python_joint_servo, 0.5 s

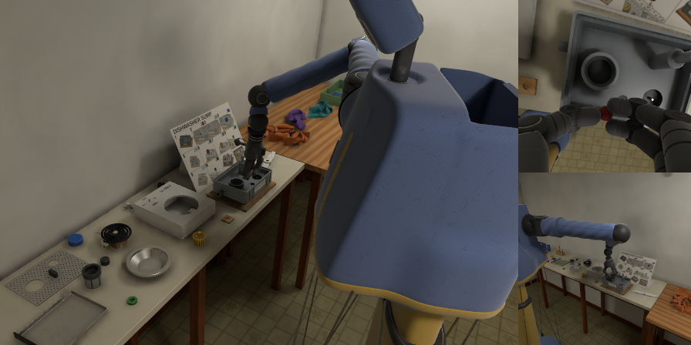R joints 90 97 -116 120 -64 -19 -145, 415 -671 123, 7 -8 -99, -27 -96 6, 6, tips 0 -17 158, 15 12 160, -15 12 160. Torso joints 926. Base. Camera 266 954 1108, 6 -86 -51, -99 -11 8
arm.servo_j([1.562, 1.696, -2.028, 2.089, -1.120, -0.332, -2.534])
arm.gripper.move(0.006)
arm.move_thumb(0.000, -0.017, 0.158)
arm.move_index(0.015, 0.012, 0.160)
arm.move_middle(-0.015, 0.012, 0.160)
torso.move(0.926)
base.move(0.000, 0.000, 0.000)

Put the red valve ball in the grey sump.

arm.servo_j([1.580, 1.713, -2.034, 1.979, -1.148, -0.193, -2.662])
arm.gripper.move(0.000)
arm.move_thumb(0.000, -0.016, 0.159)
arm.move_index(0.015, 0.010, 0.159)
arm.move_middle(-0.015, 0.009, 0.158)
base.move(0.000, 0.000, -0.001)
